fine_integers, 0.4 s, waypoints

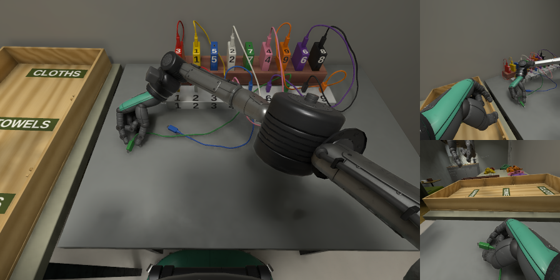R 435 206 16, -66 11 -74, 17 98 0, 7, tips 15 31 124, 16 62 126, 6 44 74, -10 40 66, -22 39 60. L 342 399 193, 16 -55 -82, -96 11 -26, 13, tips 15 -28 124, 15 -67 125, 6 -44 74, -10 -40 66, -21 -39 59. Base. Head 0 48. Camera 141 0 461, 55 0 -83, 0 -100 0
43530,20622,1565,-2121,-24016,-769,740,1512,3069,12434,1572,6244,12551,614,4374,7430,-980,4039,6628,-2164,3922,5988,34237,39875,19304,17741,-21521,8113,1254,1481,-2752,12435,1526,-6662,12511,644,-4350,7412,-979,-4036,6576,-2095,-3938,5919,0,0,0,-8,8359

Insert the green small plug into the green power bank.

43477,20574,1247,-2070,-23987,-750,612,1511,3312,12436,1567,6001,12552,593,4403,7390,-985,4069,6584,-2098,3922,5963,34246,39840,19318,17740,-21524,8112,1248,1492,-2760,12436,1514,-6631,12504,638,-4361,7434,-980,-4029,6490,-2145,-3934,5862,2,-13,2,-33,8334
